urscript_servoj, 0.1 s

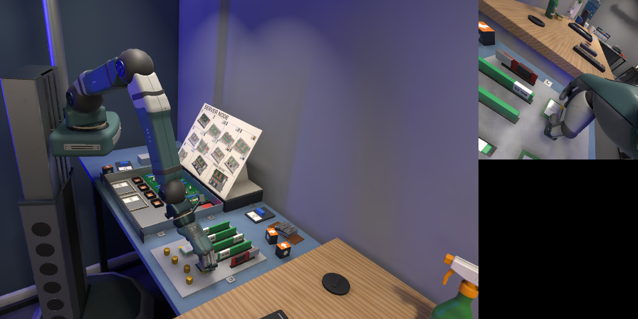R joints 53 58 101 -17 17, 439 -455 876, 16 7 -98, 41 -91 0, 22, tips 17 21 107, 17 73 107, 6 44 74. Torso joints 766. Base. Camera 319 -1196 1548, 23 89 -40, 97 -21 9
servoj([0.9179, 1.0149, 1.7617, -0.3025, 0.2931])
rq_move(197)
set_thumb([0.017, 0.021, 0.107])
set_index([0.017, 0.073, 0.107])
set_middle([0.006, 0.044, 0.074])
set_torso([0.766])
set_base([0.000, 0.000, 0.0000])

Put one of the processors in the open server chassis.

servoj([0.9188, 1.0303, 1.7535, -0.3104, 0.2925])
rq_move(196)
set_thumb([0.016, 0.021, 0.106])
set_index([0.016, 0.073, 0.107])
set_base([0.000, 0.000, -0.0003])
